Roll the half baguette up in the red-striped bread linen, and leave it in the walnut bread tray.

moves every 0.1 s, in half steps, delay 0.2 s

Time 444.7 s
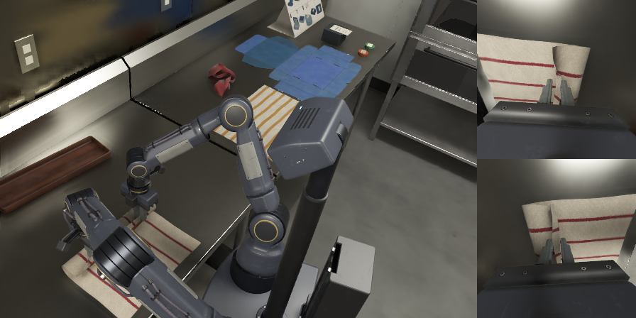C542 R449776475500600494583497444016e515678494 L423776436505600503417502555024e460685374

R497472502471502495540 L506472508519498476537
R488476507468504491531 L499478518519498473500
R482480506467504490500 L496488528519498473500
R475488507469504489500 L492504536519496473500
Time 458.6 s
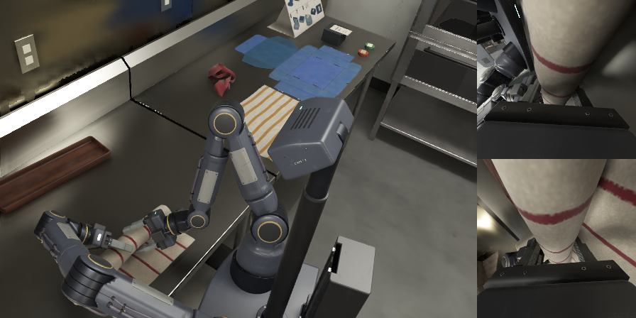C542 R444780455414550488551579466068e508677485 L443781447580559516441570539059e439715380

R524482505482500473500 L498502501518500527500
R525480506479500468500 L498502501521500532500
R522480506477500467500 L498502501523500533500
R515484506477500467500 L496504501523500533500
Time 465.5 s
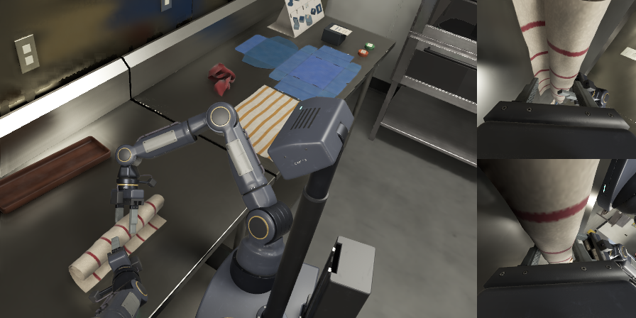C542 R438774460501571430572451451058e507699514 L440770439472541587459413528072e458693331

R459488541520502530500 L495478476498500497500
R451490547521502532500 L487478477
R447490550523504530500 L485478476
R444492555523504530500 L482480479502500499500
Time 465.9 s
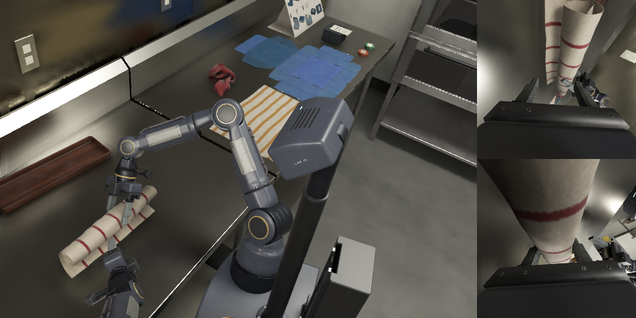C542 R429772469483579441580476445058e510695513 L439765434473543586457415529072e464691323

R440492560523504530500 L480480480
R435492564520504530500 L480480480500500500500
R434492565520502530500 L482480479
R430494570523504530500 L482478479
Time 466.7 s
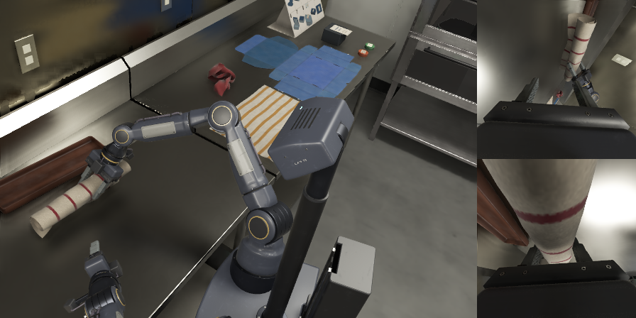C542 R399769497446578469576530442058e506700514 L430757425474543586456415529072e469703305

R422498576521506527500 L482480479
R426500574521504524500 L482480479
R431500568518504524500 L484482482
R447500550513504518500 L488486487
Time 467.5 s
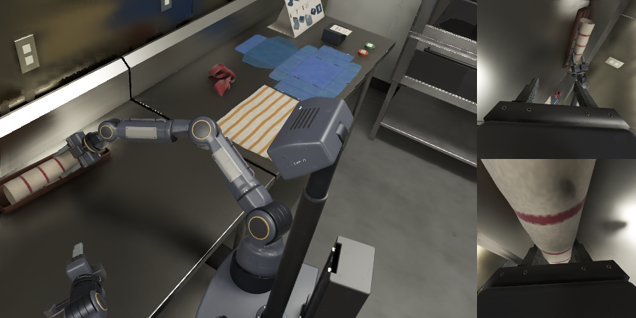C542 R374770521424564488561562450058e494716515 L423751418474543586456415529072e472713297

hold
hold
hold
hold
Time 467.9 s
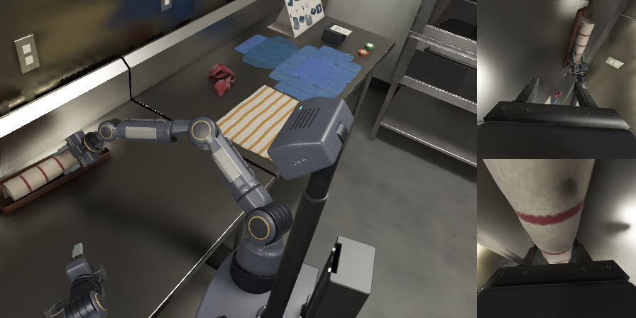C542 R373770521424564488560562450058e494716515 L423751418474543586456415529072e472713297

hold
hold
hold
hold
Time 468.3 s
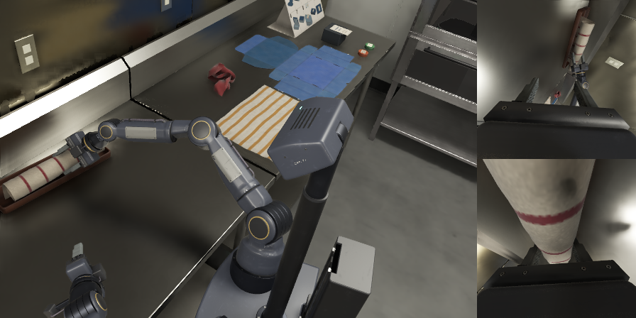C542 R373770521424564488560562450058e494716515 L423751418474543586456415529072e472713297

hold
hold
hold
hold
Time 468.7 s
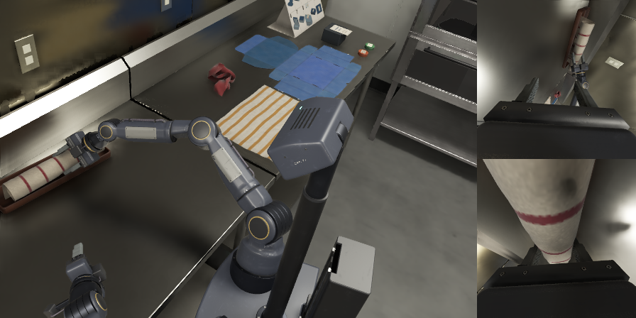C542 R373770521424564488560562450058e494716515 L423751418474543586456415529072e472713297

hold
hold
hold
hold
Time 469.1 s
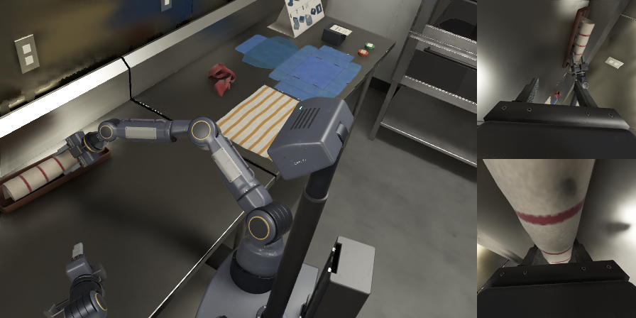C542 R373770521424564488560562450058e494716515 L423751418474543586456415529072e472713297

hold
hold
hold
R495500506
R487506512
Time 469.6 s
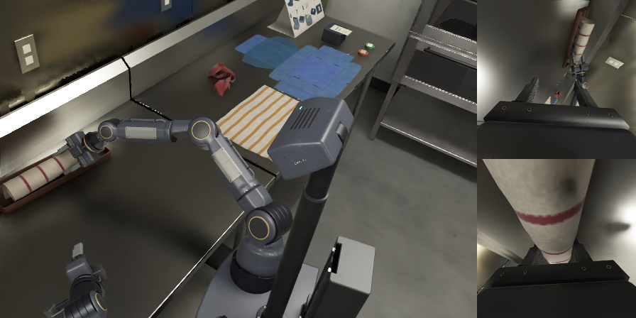C542 R373770521424564488560562450058e494716515 L423751418474543586456415529072e472713297

R477514520
R471518527500502500500
R471524527
R475528524
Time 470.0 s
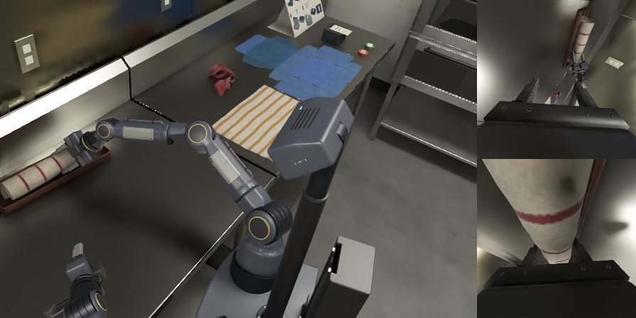C542 R369773525425565488561562450058e488724513 L423751418474543586456415529072e472713298

R480526517
R484522515
R490514510
R496506505
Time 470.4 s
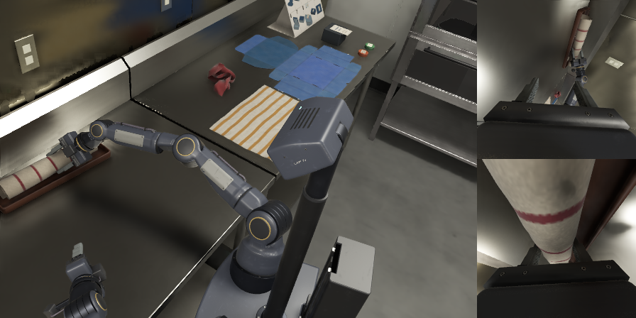C542 R364779529425565489560561449058e481735508 L423751418474543586456415529072e472712298

R501500502
hold
hold
hold
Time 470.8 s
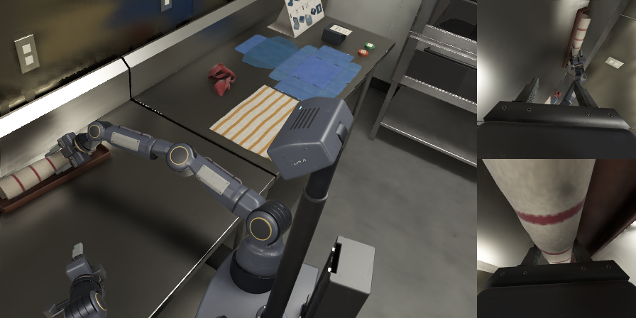C542 R362781531424565489560562449058e479738506 L423751418474543586456415529072e472713297

hold
hold
R504496499
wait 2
R504496499
hold
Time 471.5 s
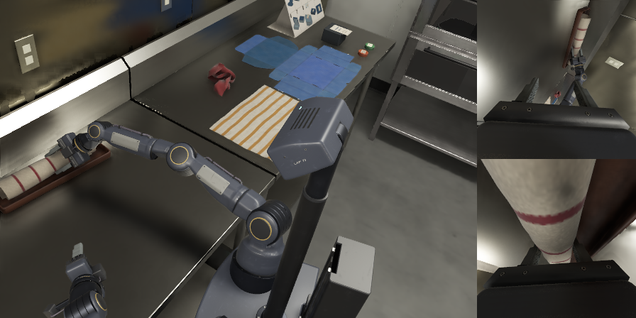C542 R362780531424565489560562449058e479738506 L423751418474543586456415529072e472713297

R503498500500500500510
R503498500500500500509
R503498498 L502498499
hold
hold
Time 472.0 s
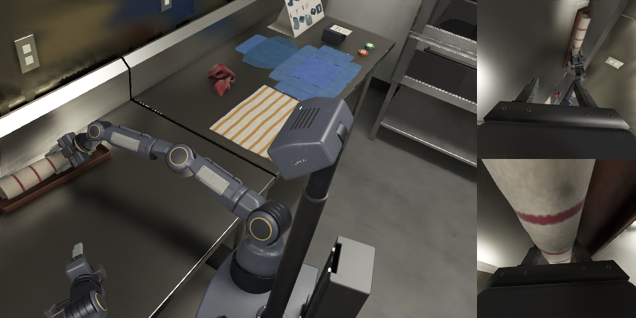C542 R362780531425565489560561449064e479738506 L423751418474543586456415529072e472713297

R504498499
R504494499
R511484502
R520474500
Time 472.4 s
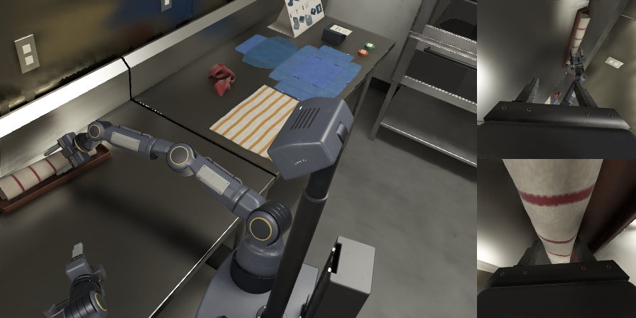C542 R362780531424565489560562449067e479737506 L423751418474543586456415529072e472713297

R532460503
R541448501
R546440495
R551438484
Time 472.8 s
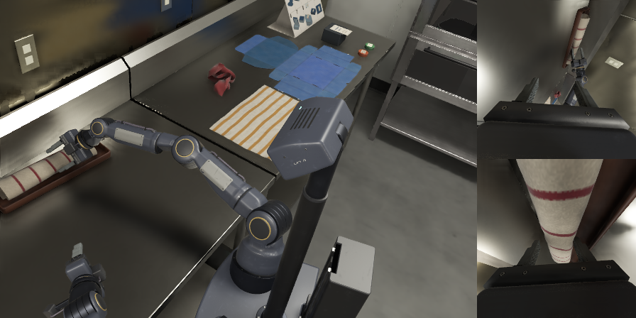C542 R367774531424565489560562449067e487727513 L423751418474543586456415529072e472713297

R555432473
R556432465
R557432462
R553438465
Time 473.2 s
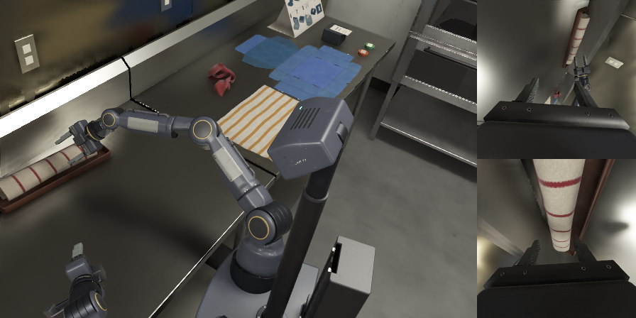C542 R378760528424564489560562449067e500710516 L423751418474543586456415529072e472713297

R541450471
R526468481
R511484492
hold
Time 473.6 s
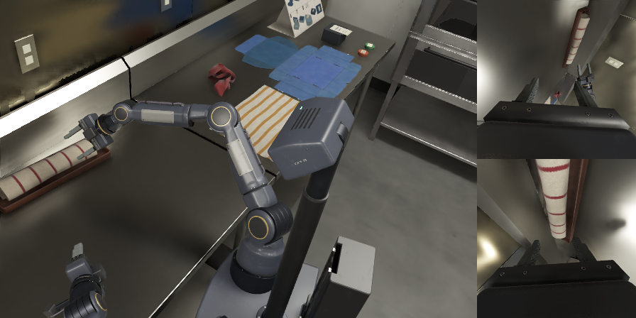C542 R387749521424564489560562449067e509698515 L423751418474543586456415529072e472713297

hold
hold
hold
hold
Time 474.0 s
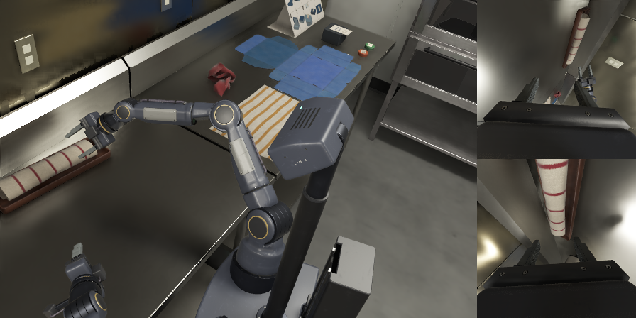C542 R388748520424565489560562449067e509698515 L423751418474543586456415529072e472713297

hold
hold
hold
hold
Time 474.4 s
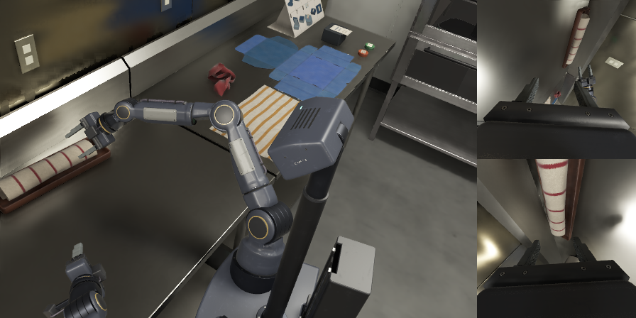C542 R388748520424565489560562449067e509698515 L423751418474543586456415529072e472713297

hold
hold
hold
hold
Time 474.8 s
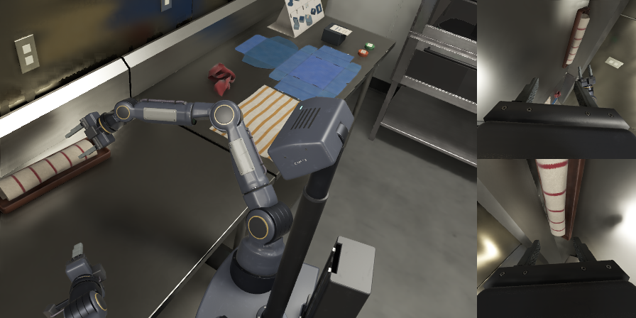C542 R388748520424565489560562449067e509698515 L423751418474543586456415529072e472713297

done
